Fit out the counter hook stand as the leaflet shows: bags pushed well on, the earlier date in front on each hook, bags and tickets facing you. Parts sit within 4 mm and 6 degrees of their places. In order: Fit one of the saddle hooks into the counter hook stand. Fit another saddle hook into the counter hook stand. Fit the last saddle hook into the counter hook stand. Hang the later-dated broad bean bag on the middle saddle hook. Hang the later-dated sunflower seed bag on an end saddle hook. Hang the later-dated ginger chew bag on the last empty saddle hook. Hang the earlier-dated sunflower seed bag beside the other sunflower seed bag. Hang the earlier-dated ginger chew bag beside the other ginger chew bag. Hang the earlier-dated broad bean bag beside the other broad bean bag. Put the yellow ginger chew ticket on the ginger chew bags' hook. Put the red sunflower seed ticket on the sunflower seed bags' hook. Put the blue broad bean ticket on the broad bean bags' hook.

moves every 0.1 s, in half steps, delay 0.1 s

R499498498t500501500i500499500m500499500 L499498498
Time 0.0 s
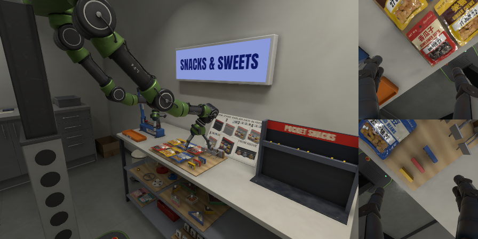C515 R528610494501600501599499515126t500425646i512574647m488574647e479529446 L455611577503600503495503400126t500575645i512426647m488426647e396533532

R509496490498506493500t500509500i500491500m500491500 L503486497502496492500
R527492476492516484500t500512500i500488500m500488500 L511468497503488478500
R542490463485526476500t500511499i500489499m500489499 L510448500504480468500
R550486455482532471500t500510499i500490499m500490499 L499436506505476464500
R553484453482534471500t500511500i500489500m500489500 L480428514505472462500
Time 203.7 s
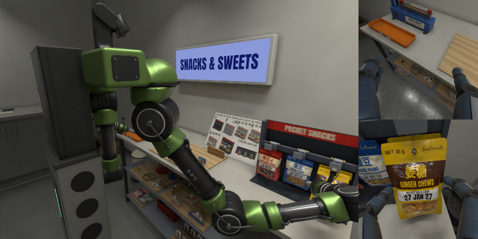C515 R648612398566545560568499427092t500444646i512554647m488554646e540608365 L410606550524557578596500471126t500575645i512426647m488426647e412626450

hold
R503502505505500495500
R508508510511500488500
R513512515516500483500
R515512516517500481500
R517510516517500481500
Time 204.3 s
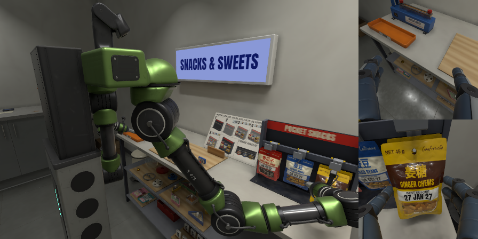C515 R650614400569537563568499427092t500444646i512554647m488554646e540608365 L410606550524557578596500471126t500575645i512426647m488426647e412626450

R516508518519500480500
R518506519522500477500
R521506522525500475500
R523506524526500471500
R523506522526500471500
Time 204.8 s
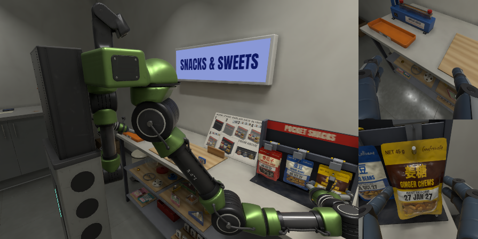C515 R654615404572516567568499427092t500444646i512554647m488554646e540608366 L410606550524557578596500471126t500575645i512426647m488426647e412626451

R517508516520502478500
R508506510
hold
hold
hold
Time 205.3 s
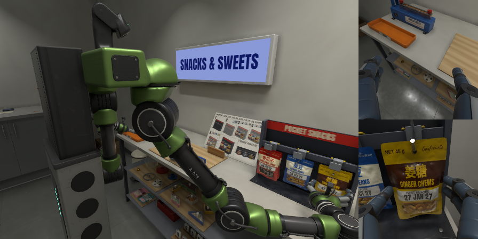C515 R657616407574500567567499426092t500444646i512554647m488554646e543606367 L410606550524557578596500471126t500575645i512426647m488426647e412626451

R498500500
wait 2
Rt500501500i500499500m500498500
Rt500499500i500501500m500500501
Rt500498500i500502500m500502500
Rt500497500i500503500m500503500
Rt500496500i500504500m500504500
Rt500493500i500507500m500509500
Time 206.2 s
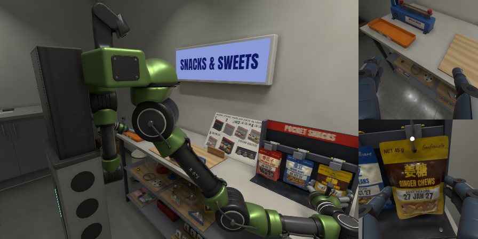C515 R657617407574501567567499426097t500442646i512556647m488556647e543606367 L410606550524557578596500471126t500575645i512426647m488426647e412626450

Ri500507500m500507500
hold
hold
hold
hold
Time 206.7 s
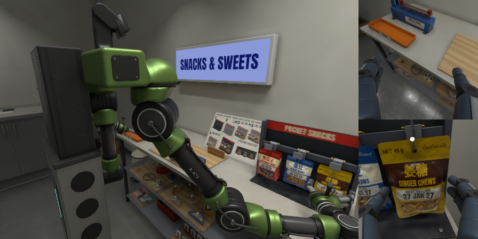C515 R657617407574501567567499426110t500435646i512563647m488563647e543606367 L410606550524557578596500471126t500575645i512426647m488426647e412626450

hold
R478496482m500501500
R455494464497498503500
R437488454489498512500
R428480456483498520500
R427476462475500527500
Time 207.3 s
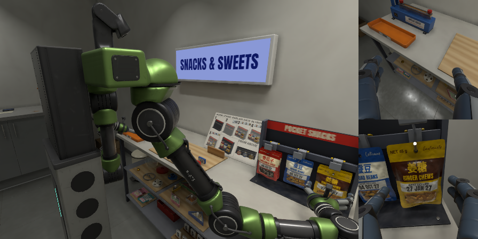C515 R651616402573506568568499427111t500435646i512563647m488564647e538609366 L410606550524557578596500471126t500575645i512426647m488426647e412626451

R425474471472500530500
R420476489472500530500
R415478510475498527500
R411484538480498522500
R404488563483498519500
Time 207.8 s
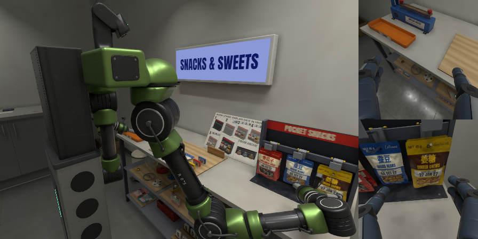C515 R635612399569532564568500427111t500435646i512563647m488564647e527616366 L410606550524557578596500471126t500575645i512426647m488426647e412626450

R402492581486500515500
R400492591488500514500
R398494597489500512500
R396494598491498512500
R396494598489498512500
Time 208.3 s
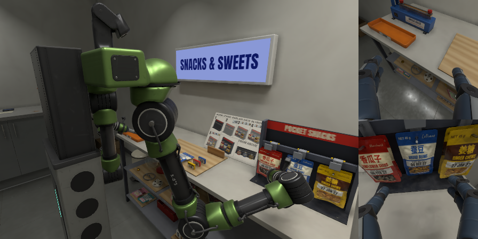C515 R615611416565546560568500427111t500435646i512563647m488564647e514621372 L410606550524557578596500471126t500575645i512426647m488426647e412626450

R396494596489498512500
R398494597489500512500
R398496597491500512500
R398496597489500512500
R398496599488498514500
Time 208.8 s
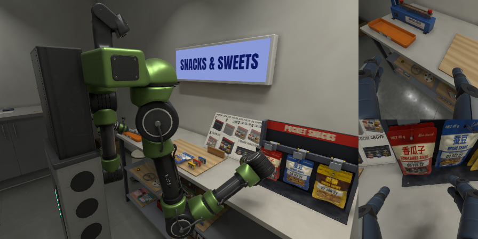C515 R594611436561556556568500427111t500435646i512563647m488564647e501624377 L410606550524557578596500471126t500575645i512426647m488426647e412626450

R398498599486498515500
R400500597486498517500
R400502597483498519500
R400502597483500520500
R400502599480500522500
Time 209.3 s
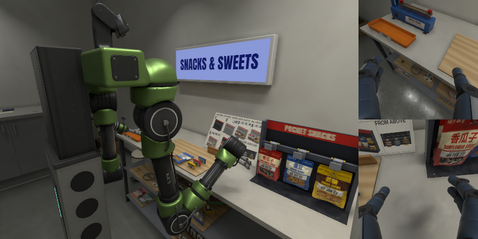C515 R573611457554569549568499427111t500435646i512563647m488564647e497625380 L410606550524558578596500471126t500575645i512426647m488426647e412626450

R400504599480500524500
R402506600477500525500
R402506600477498527500
R402508600477498527500
R402508600475500527500
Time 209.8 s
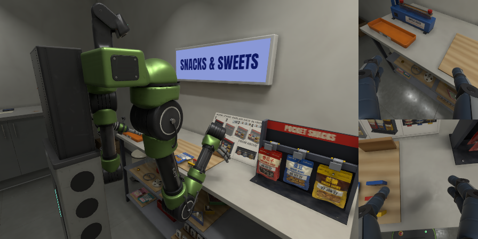C515 R553613477541584537568499427111t500435646i512563647m488564647e501623391 L410606550524558578596500471126t500575645i512426647m488426647e412626450

R402508600475500527500
R404508600474500529500
R404508600474500529500
R404510600474500529500
R402510600475500527500
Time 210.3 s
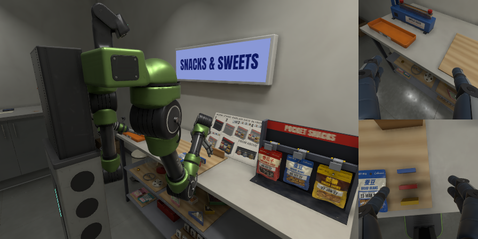C515 R533615498523595520568499427111t500435646i512563647m488564647e503617410 L410607550524558578596500471126t500575645i512426647m488426647e412626450

R402510600477500527500
R402508600476500529500
R404510598477500527500
R415520586479500526500
R432536570483500520500
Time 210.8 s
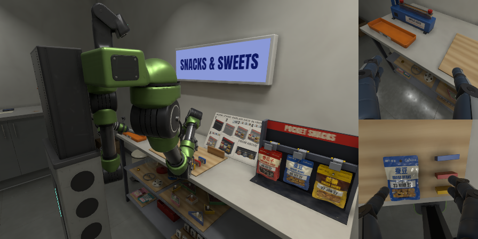C515 R513618518504600502568498427111t500435646i512563647m488564647e502606430 L410607550524558578596500471126t500575645i512426647m488426647e412626450

R456558545490500514500
R476570523
R492558506
hold
hold
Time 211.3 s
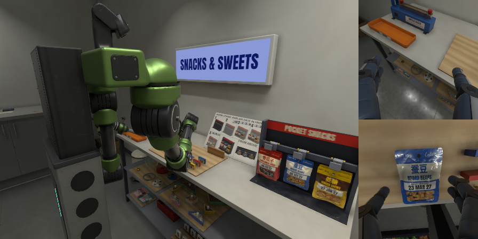C515 R505629526496600495568499427111t500435646i512563647m488564647e500601436 L410607550524558578596500471126t500575645i512426647m488426647e412626450

R500502498500500500500
hold
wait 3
R501498496
R503498497
hold
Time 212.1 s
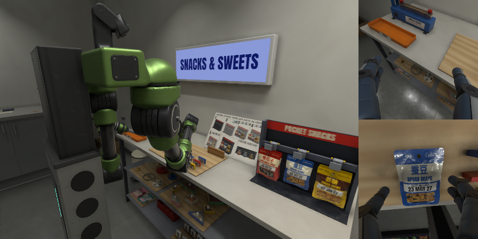C515 R505630526496600495568499427111t500435646i512563647m488564647e500601436 L410607550524558578596500471126t500575645i512426647m488426647e412626450

hold
R501498496
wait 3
R495514488500504500500t500502500i500499500m500499500
R489528479502508500500m500498500
R489538479502508500500t500501500m500499500
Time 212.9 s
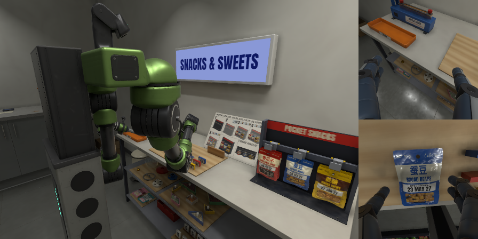C515 R505631526496600495568499426110t500436646i512563647m488564647e500602436 L410607550524558578596500471126t500575645i512426647m488426647e412626450

R492540484t500502500i500498500m500498500
R494540490500504500500t500501500i500500499m500499500
R497538495t500499500
R497526495i500501500
hold
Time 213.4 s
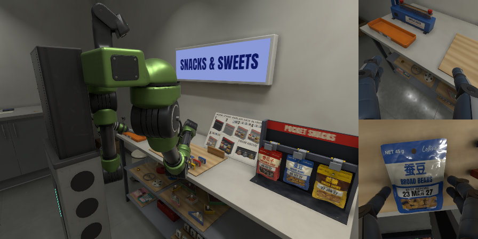C515 R504639523496600495565499424106t500438646i512562646m488562647e499606431 L410607550524558578596500471126t500575645i512426647m488426647e412626450

hold
hold
R500500498t500504500i500495500m500496500
hold
Rt500504500m500496500
Rt500499500i500494500m500495500
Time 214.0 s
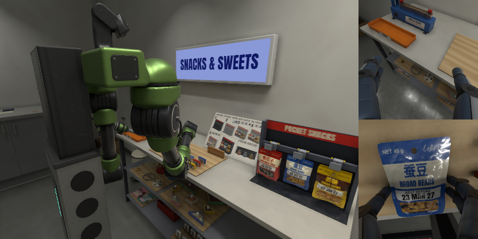C515 R503640523496600495564499424103t500439646i512561646m488559647e498606430 L410607550524558578596500471126t500575645i512426647m488426647e412626450

Rt500499500m500501500
Ri500494500m500501500
Ri500493501
R499500498i500498501
Rt500504501i500496501m500497500
Rt500505501i500495501m500496501
Ri500494501
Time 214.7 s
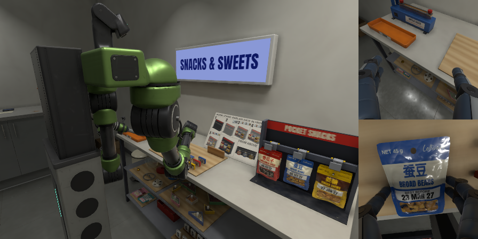C515 R503640523496600495564499424102t500439646i512558646m488558647e498606430 L410607550524558578596500471126t500575645i512426647m488426647e412626450

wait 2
R500498498i500495501m500498500
R500494498m500499500
R500492498t500502501
R500484498t500502500
R499458498i500497500
R501428496
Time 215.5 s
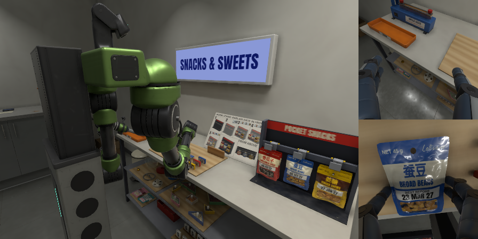C515 R503640523496600495564499424099t500440646i512556647m488557647e498606431 L410607550524558578596500471126t500575645i512426647m488426647e412626450

R509412490503500497500
R520412478505498495500
R539426456509498488500
R561444437514498483500m500498500
R579462418520498478500t500502500i500497500
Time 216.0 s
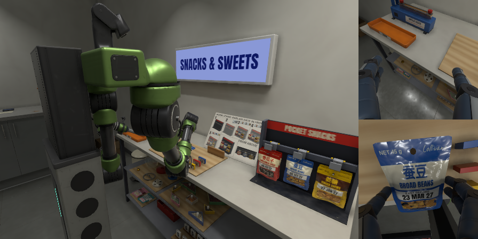C515 R506624520499600499565500424099t500440646i512556647m488557647e500605432 L410607550524558578596500471126t500575645i512426647m488426647e412626450

R591474407523498475500
R596480400523500473500t500503500
R599482397524500471500i500497501m500499500
R599482397526498471500t500502500i500497500m500498499
R599484397526498471500t500502500m500498500
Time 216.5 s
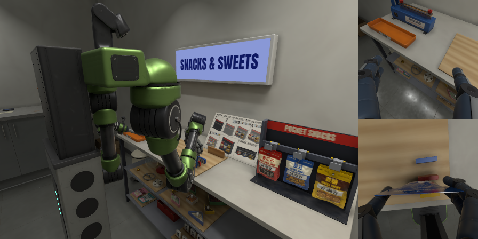C515 R525618503516598515566501425094t500442646i512553647m488555647e502614416 L410607550524558578596500471126t500575645i512426647m488426647e412626450

R601484397526498471500t500503500m500498500
R601484399524498471500i500498500m500498500
R601484399524498469500
R599484398524498469500m500497500
R599486397526500471500t500504500i500497500m500498500
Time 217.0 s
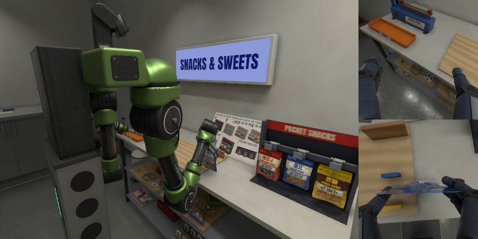C515 R546615483534588532567501426091t500444645i512552646m488553647e501622397 L410606550524557578596500471126t500575645i512426647m488426647e412626451

R599484397525500473500
R599486397523500473500
R599486397521500474500
R599490397520500476500i500496500m500498500
R597490396520500478500
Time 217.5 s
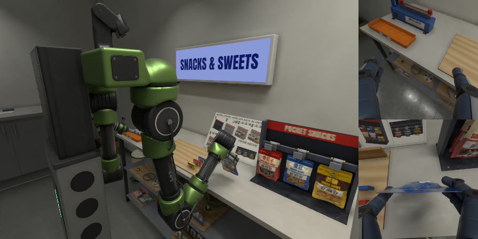C515 R567612462549573547568501427089t500445645i512551646m488552646e497625383 L410606550524557578596500471126t500575645i512426647m488426647e412626451

R597490396517500480500
R597492396515500481500
R598492394514500483500
R596494394514500485500
R596494394512500486500
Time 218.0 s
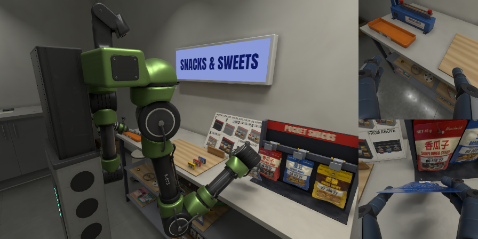C515 R588610442558559556569501428089t500445645i512550646m488551646e498625378 L410606550524557578596500471126t500575645i512426647m488426647e412626451

R596494394512500486500
R595494398512500486500
R593496405509500488500
R589500431507502489500
R584504459506502493500
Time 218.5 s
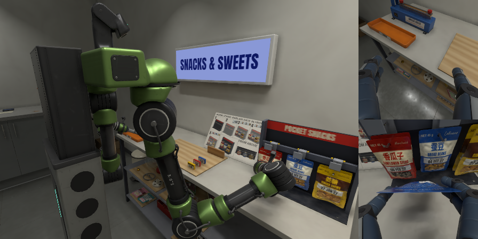C515 R608609421562548561570501428088t500445645i512550646m488551646e509623374 L410606550524557578596500471126t500575645i512426647m488426647e412626451

R578508492
R568510515
R547508520
hold
hold
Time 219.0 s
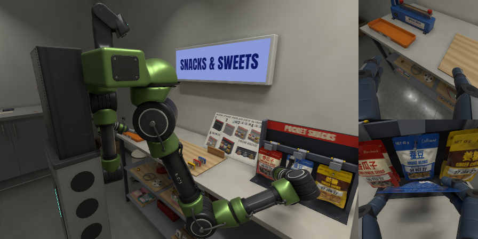C515 R624611418564545562569501428088t500445645i512550646m488551646e520619373 L410606550524557578596500471126t500575645i512426647m488426647e412626451

hold
hold
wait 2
R498500500
R496500499t500504501i500497501m500497501
hold
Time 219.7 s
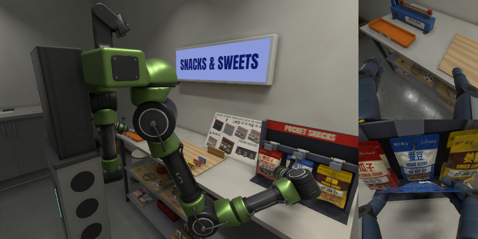C515 R625611419564545562569500428088t500445645i512550646m488551646e521619373 L410606550524557578596500471126t500575645i512426647m488426647e412626450

hold
hold
R477496486498500501500
R455494475495502503500
R435492470495502505500
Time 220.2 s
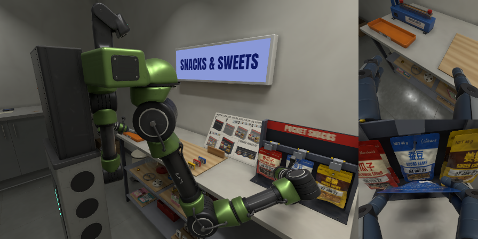C515 R624611418564545562569500428087t500446646i512549647m488550647e520619373 L410606550524557578596500471126t500575645i512426647m488426647e412626450

R430490477492504506500
R427492497491504510500
R425494519488506514500
R423496545486508517500
R420496565485510519500
